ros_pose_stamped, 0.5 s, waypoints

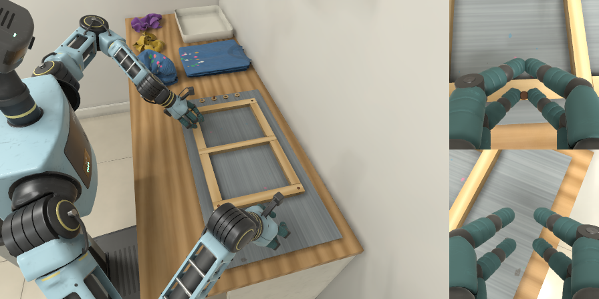R 522 -300 158, 59 22 -78, 33 -94 -1, 18, tips 19 -17 131, 19 17 131, -19 17 131, -19 -17 131. L 465 202 94, 63 -9 -77, -13 -99 1, 0, tips 19 7 131, 19 -6 131, -19 -11 132, -19 11 132. Base. Camera 300 -558 798, 23 63 -75, 94 -33 1
right_pose: {position: {x: 0.5217, y: -0.3003, z: 0.1580}, orientation: {x: -0.929, y: -0.158, z: -0.329, w: 0.060}}
right_gripper: {position: 0.0177}
right_thumb: {thumb_x: 0.0186, thumb_y: -0.0167, thumb_z: 0.1314}
right_index: {index_x: 0.0186, index_y: 0.0172, index_z: 0.1314}
right_middle: {middle_x: -0.0186, middle_y: 0.0170, middle_z: 0.1312}
right_ring: {ring_x: -0.0186, ring_y: -0.0167, ring_z: 0.1314}
left_pose: {position: {x: 0.4647, y: 0.2015, z: 0.0938}, orientation: {x: 0.940, y: -0.062, z: 0.335, w: 0.026}}
left_gripper: {position: 0.0000}
left_thumb: {thumb_x: 0.0186, thumb_y: 0.0071, thumb_z: 0.1308}
left_index: {index_x: 0.0186, index_y: -0.0058, index_z: 0.1309}
left_middle: {middle_x: -0.0186, middle_y: -0.0107, middle_z: 0.1321}
left_ring: {ring_x: -0.0186, ring_y: 0.0108, ring_z: 0.1323}
base: {forward: 0.0000, left: 0.0000, turn_left: 0.000}

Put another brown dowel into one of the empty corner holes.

right_pose: {position: {x: 0.5217, y: -0.3003, z: 0.1581}, orientation: {x: -0.929, y: -0.158, z: -0.329, w: 0.059}}
right_gripper: {position: 0.0174}
right_index: {index_x: 0.0186, index_y: 0.0169, index_z: 0.1313}
right_middle: {middle_x: -0.0186, middle_y: 0.0169, middle_z: 0.1315}
right_ring: {ring_x: -0.0186, ring_y: -0.0166, ring_z: 0.1314}
left_pose: {position: {x: 0.4724, y: 0.3331, z: 0.0838}, orientation: {x: 0.941, y: 0.053, z: 0.334, w: -0.016}}
left_thumb: {thumb_x: 0.0186, thumb_y: 0.0049, thumb_z: 0.1298}
left_index: {index_x: 0.0186, index_y: -0.0017, index_z: 0.1290}
left_middle: {middle_x: -0.0186, middle_y: -0.0018, middle_z: 0.1288}
left_ring: {ring_x: -0.0186, ring_y: 0.0015, ring_z: 0.1288}
